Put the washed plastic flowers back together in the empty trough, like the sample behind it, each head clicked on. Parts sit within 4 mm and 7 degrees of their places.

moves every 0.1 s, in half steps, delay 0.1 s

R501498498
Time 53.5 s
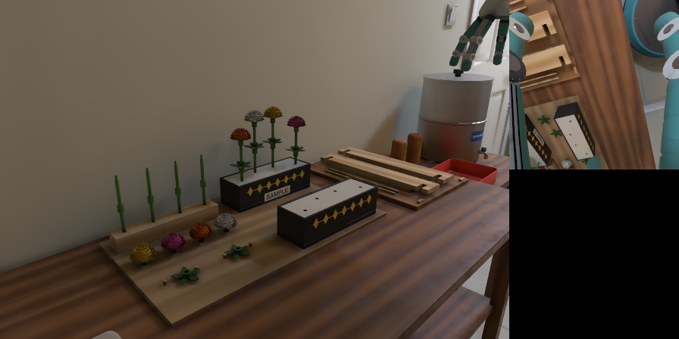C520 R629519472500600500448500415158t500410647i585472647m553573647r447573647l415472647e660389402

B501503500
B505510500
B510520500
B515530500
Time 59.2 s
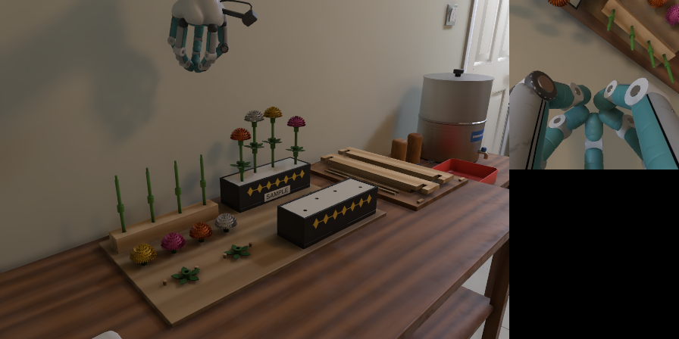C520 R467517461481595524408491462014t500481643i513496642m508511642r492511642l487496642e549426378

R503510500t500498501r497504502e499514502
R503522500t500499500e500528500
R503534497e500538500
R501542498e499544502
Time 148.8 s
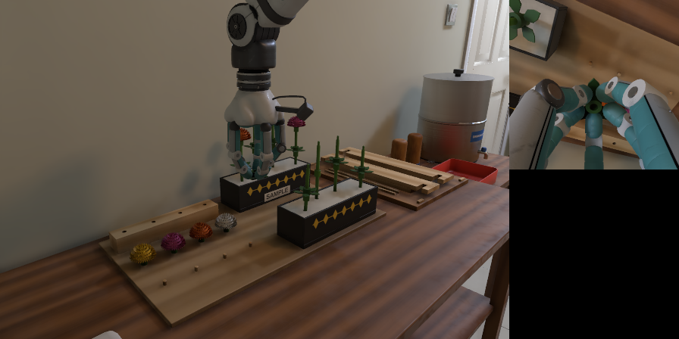C520 R499559428499600500401499489018t500484647i517494647m510514648r490514648l483494647e560445366

R574442549498504499500
R575442551498504499500
R576442549500504500500
R576442549501504498500
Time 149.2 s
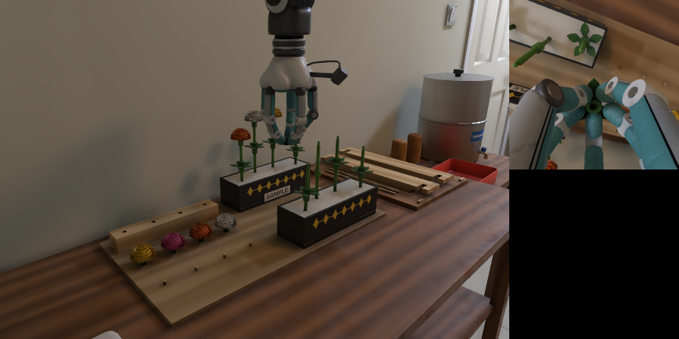C520 R515547440499600499400499492018t500484647i517494647m510514648r490514648l483494647e570440367

R572446548501504498500
R560456540
R545466530500502500500
R525482514
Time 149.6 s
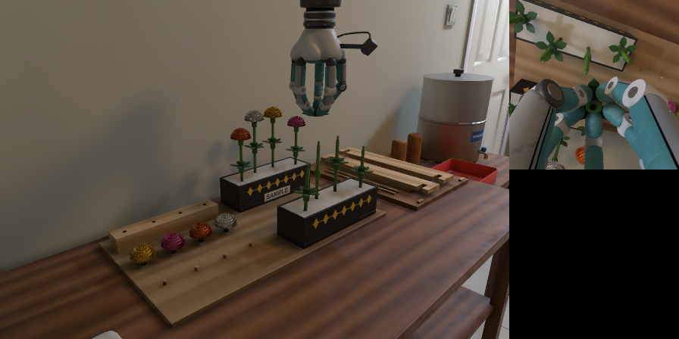C520 R529536450499600500400499494018t500484647i517494647m510514648r490514648l483494647e578437368

hold
hold
hold
R501498498
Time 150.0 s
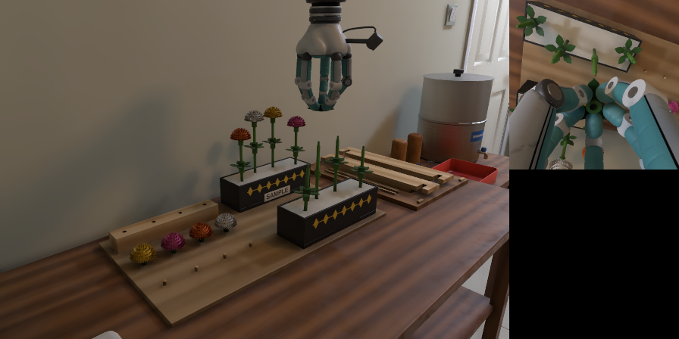C520 R531535451500600500400500495018t500484647i517494647m510514648r490514648l483494647e579437368

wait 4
R500526497
R498554496
R497562497
R500554497
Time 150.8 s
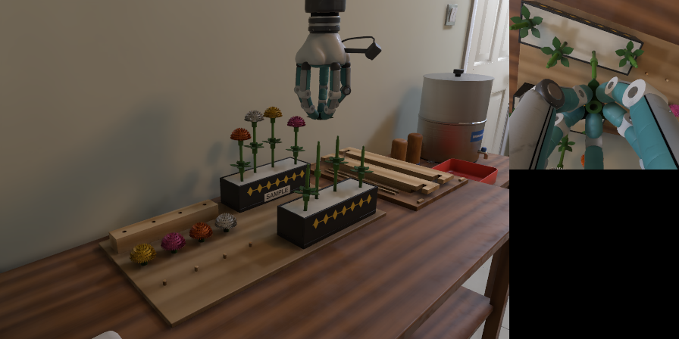C520 R530541450500600500400500495018t500484647i517494647m510514648r490514648l483494647e578438370

R501542498
R501530498
R503526497
R503526497
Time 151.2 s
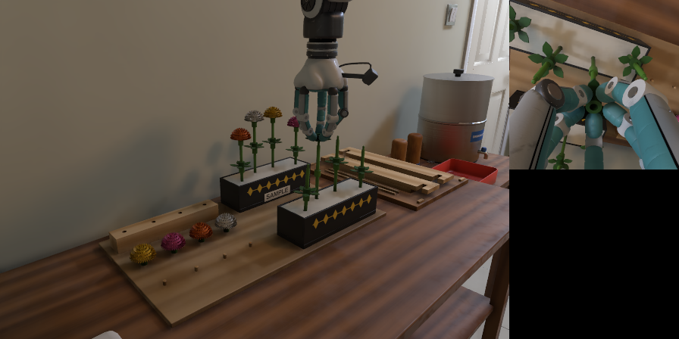C520 R530551450500600500400500495018t500484647i517494647m510514648r490514648l483494647e576441373

R503534500
R503544500
R503544500
R501540498
